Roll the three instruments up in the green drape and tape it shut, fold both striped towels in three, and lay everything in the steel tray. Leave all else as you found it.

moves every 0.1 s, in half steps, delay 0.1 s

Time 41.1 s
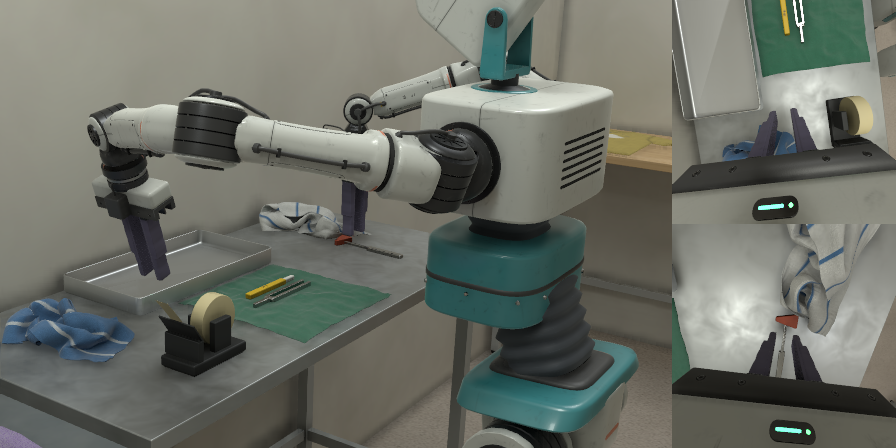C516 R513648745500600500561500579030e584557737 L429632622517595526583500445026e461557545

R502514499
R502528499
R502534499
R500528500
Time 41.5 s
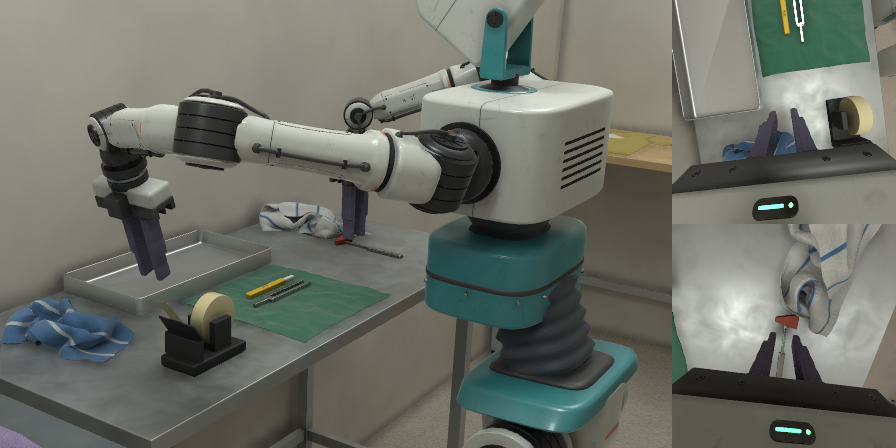C516 R514651745500600499561500579030e584558737 L429632622517595526583500445026e461557545

R502518499
hold
hold
hold
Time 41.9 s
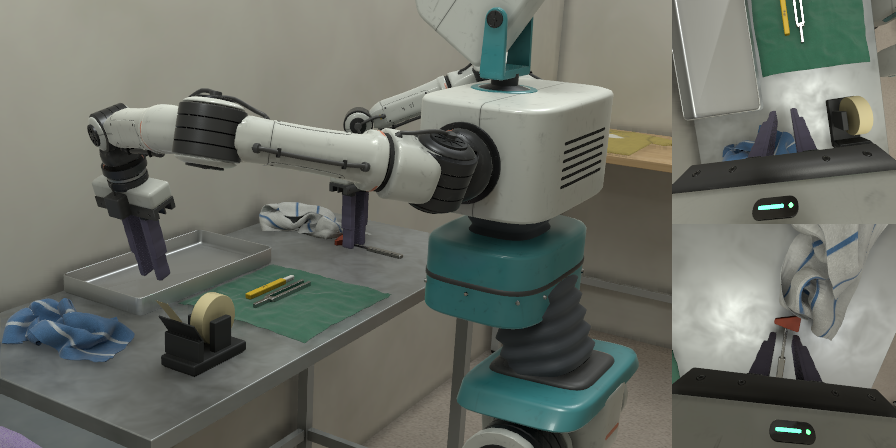C516 R514655745500600499561500579030e583560737 L429632622517595526583500445026e461557545

R498498501500500500470
hold
R500500500
hold
hold
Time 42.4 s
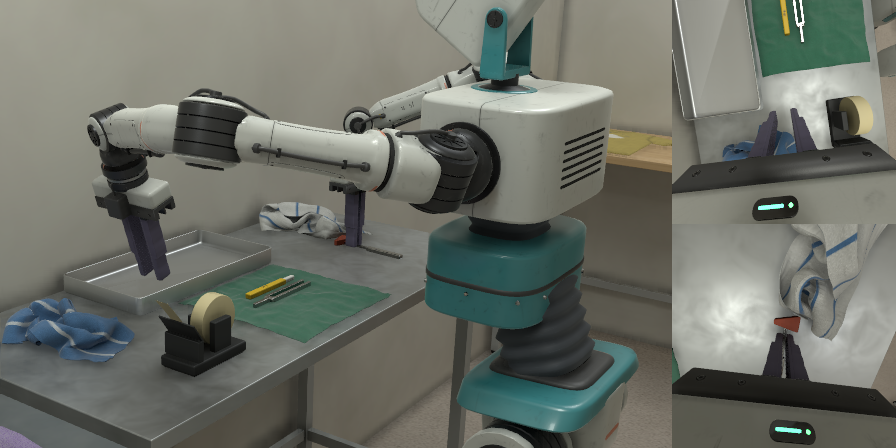C516 R514655745500600499561500579006e583560737 L429632622517595526583500445026e461557545

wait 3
R502492499
R504482495
R503470491
R503462486500498500500
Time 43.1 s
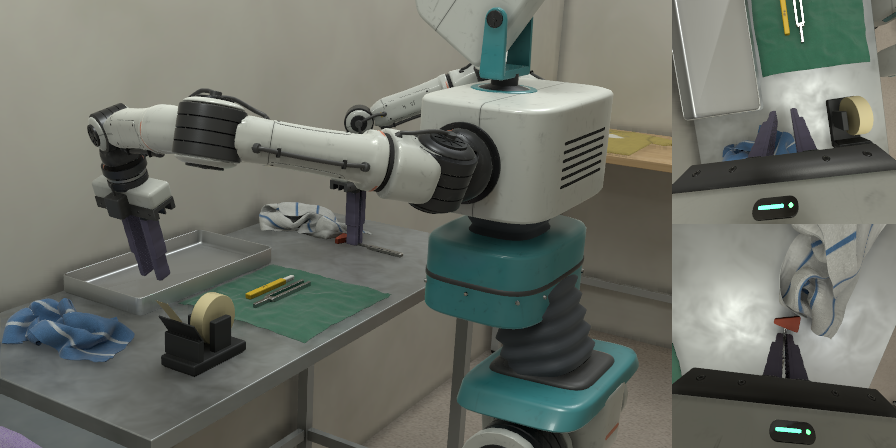C516 R514653744500600500561500579005e584559737 L429632622517595526583500445026e461557545

R499466481500486500500
R495476475500474500500
R487480467500468500500
R480482460500468500500
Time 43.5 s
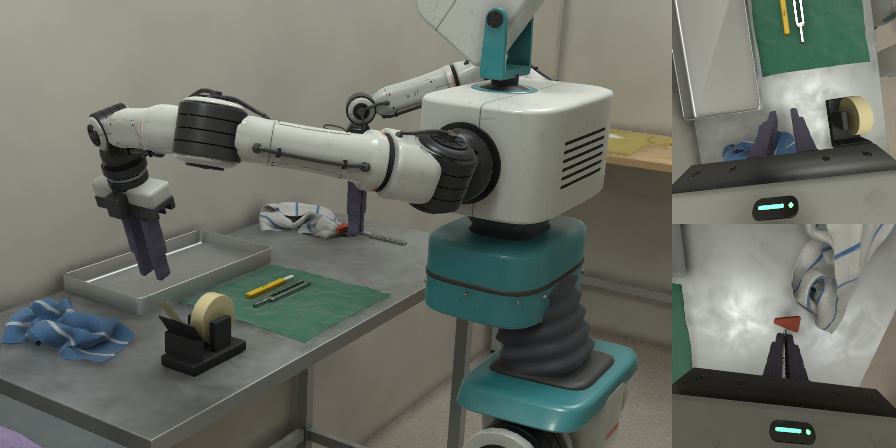C516 R514647740500600500553500585005e586556737 L429632622517595526583500445026e461557545

R476484451499468498500
R472484444499466498500e469486487
R468486442500466500500e465486485
R465488439500468500500e461488483
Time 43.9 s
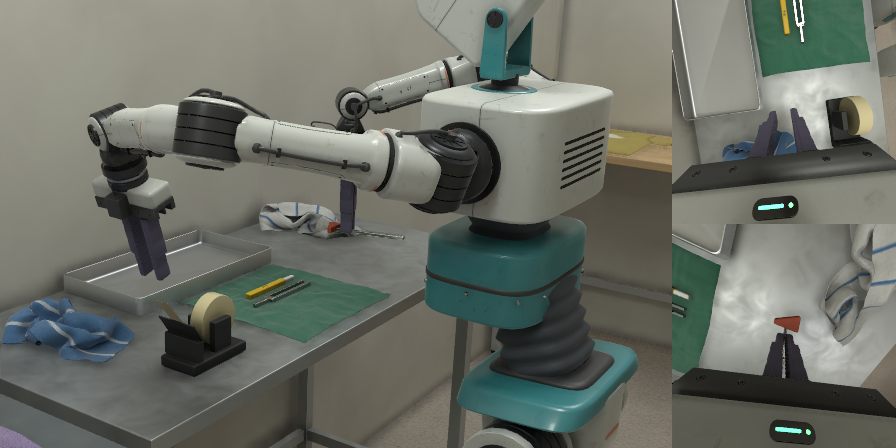C516 R509643730500600500529500596005e580554735 L429632622517595526583500445026e461557545

R462488434498468501500
R461490432498466501500
R461494432500466500500
R462496434500468500500
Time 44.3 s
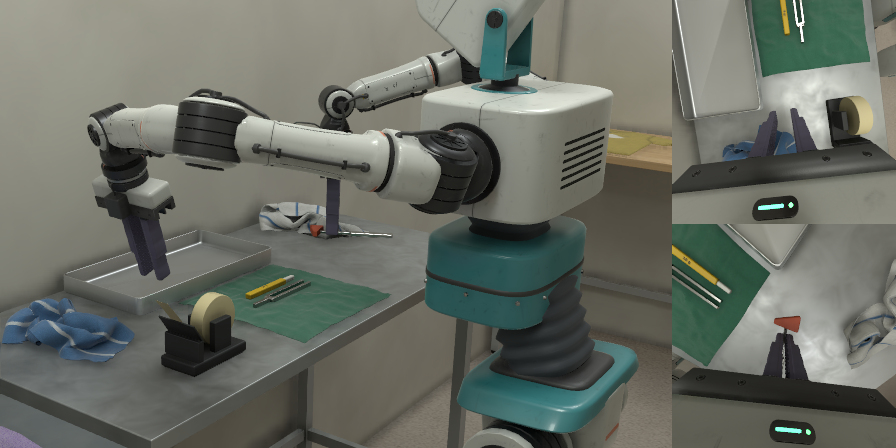C516 R501640715500600500503500600005e571552731 L429632622517595526583500445026e461557545

R465496434500468500500
R465498434498466501500
R461500432498466501500
R457502427500468500500
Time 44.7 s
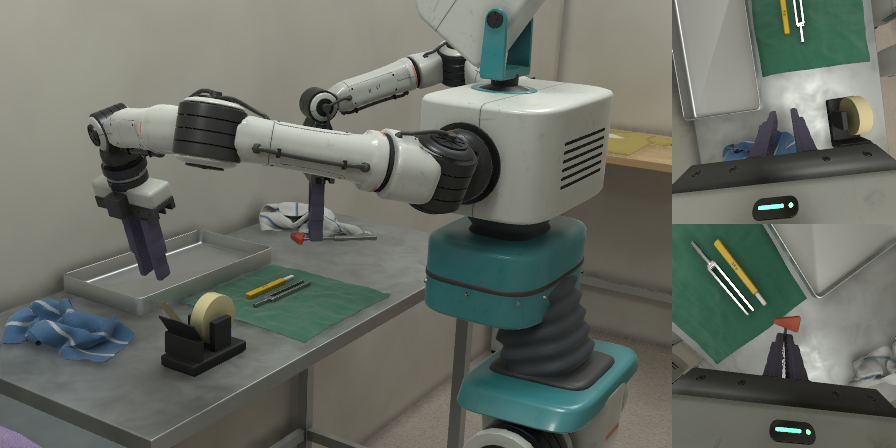C516 R493639702500600500481500598005e560552725 L429632622517595526583500445026e461557545

R454504422501468502500
R453504418499466503500e445504448
R453506418498466501500
R453506421500468500500
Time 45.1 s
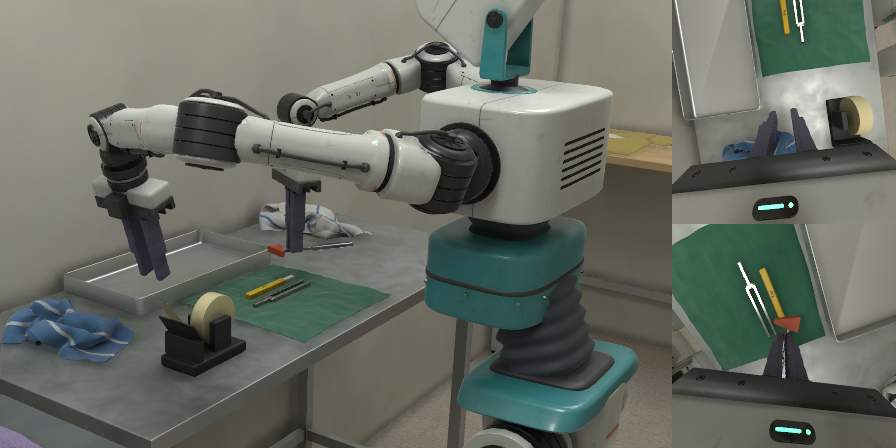C516 R484640686500600500456500590005e548554714 L429632622517595525583500445026e461557545

R455508424500468500500
R457510427501468502500
R463510436499468503500
R467510445498468501500
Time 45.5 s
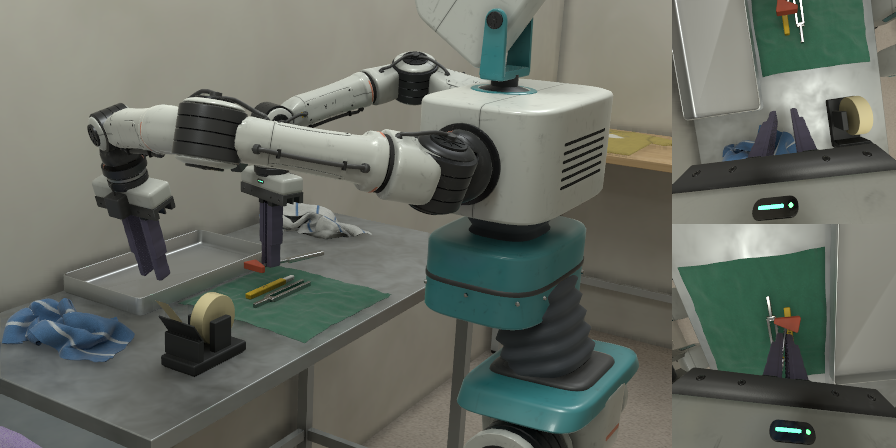C516 R472642666501600500433500574005e537558700 L429632622517595525583500445026e461557545

R473514458498472501500
R480518468501478502500
R484522477501488502500
R490524485500494500500
